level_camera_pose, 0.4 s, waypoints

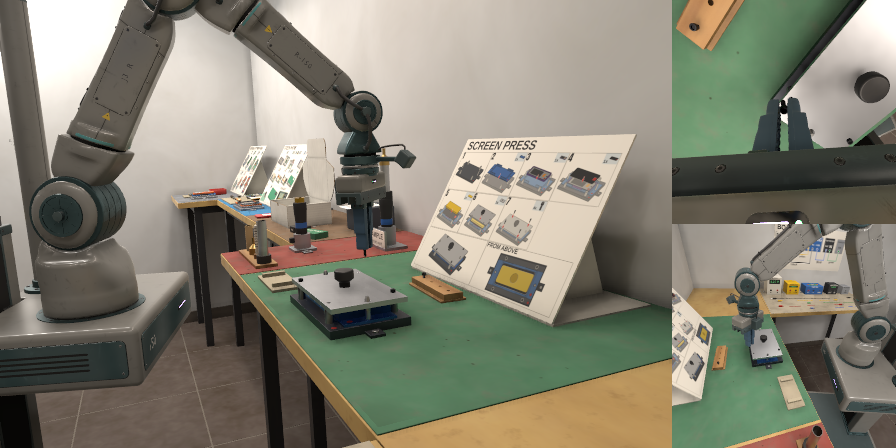R 40 183 940, 0 100 0, -45 0 -89, 7. Base. Camera 283, -1 16 99, 100 6 0
R510546485500600500455500411007 B500500500

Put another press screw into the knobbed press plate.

R506551484501600500478500402000
